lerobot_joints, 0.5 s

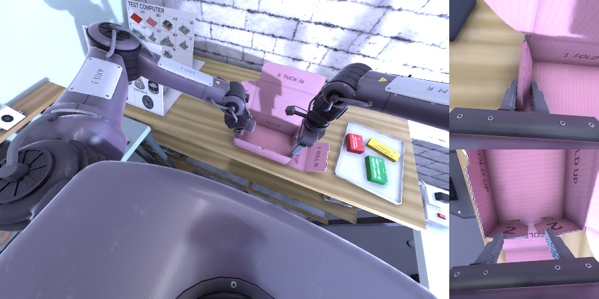R joints 104 25 -118 93 -68 12 67, 496 -114 84, 0 1 -100, 100 0 0, 70. L joints 90 36 -115 108 -53 -37 156, 524 118 40, 53 -1 -85, 0 -100 1, 21. Torso joints 759. Base. Head 24 62. Camera 108 26 601, 42 19 -89, 41 -91 0
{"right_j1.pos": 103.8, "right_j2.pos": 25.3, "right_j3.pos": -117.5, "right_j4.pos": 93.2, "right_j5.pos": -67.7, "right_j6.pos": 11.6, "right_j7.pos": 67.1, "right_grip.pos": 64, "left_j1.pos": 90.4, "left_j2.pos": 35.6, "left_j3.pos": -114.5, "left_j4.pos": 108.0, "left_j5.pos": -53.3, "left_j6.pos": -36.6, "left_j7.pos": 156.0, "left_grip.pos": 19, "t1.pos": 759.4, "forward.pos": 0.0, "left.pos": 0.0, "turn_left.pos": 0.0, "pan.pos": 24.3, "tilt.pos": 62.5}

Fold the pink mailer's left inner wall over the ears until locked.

{"right_j1.pos": 102.8, "right_j2.pos": 24.9, "right_j3.pos": -118.2, "right_j4.pos": 92.5, "right_j5.pos": -66.6, "right_j6.pos": 10.6, "right_j7.pos": 66.7, "right_grip.pos": 65, "left_j1.pos": 88.0, "left_j2.pos": 33.5, "left_j3.pos": -116.9, "left_j4.pos": 104.0, "left_j5.pos": -49.9, "left_j6.pos": -36.8, "left_j7.pos": 153.7, "left_grip.pos": 8, "t1.pos": 757.4, "forward.pos": 0.0, "left.pos": -0.1, "turn_left.pos": 0.0, "pan.pos": 24.3, "tilt.pos": 62.5}
